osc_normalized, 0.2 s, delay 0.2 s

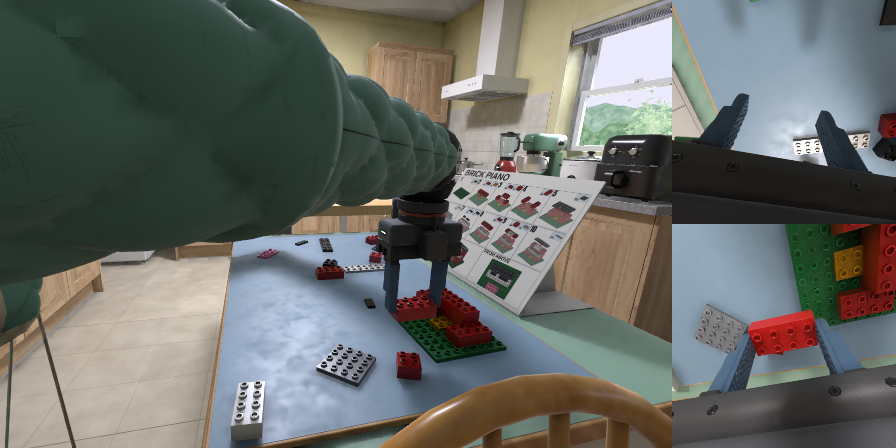R 827 104 94, -1 0 -100, 92 40 -1, 63. L 858 365 89, 0 0 -100, -100 -1 0, 72. Camera 761 -354 309, -11 97 -22, 99 12 3

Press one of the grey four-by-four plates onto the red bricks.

[0.194, 0.060, -0.006, -0.007, -0.002, 0.013, 0.04, -0.051, 0.254, -0.021, 0.009, -0.004, -0.232, -0.30]
